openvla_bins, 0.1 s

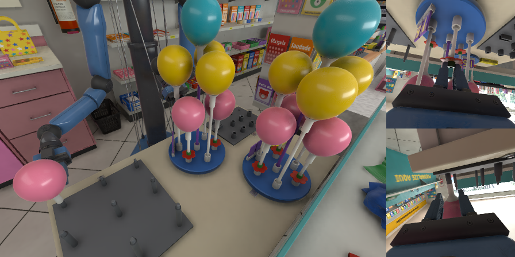R -439 176 559, 51 70 -51, 85 -32 42, 38. L -24 -68 715, 51 86 -4, 74 -41 53, 16. Base. Camera 1314, 1 -79 -62

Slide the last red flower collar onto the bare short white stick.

131 132 125 128 128 128 102 128 135 133 128 128 128 1 128 128 128
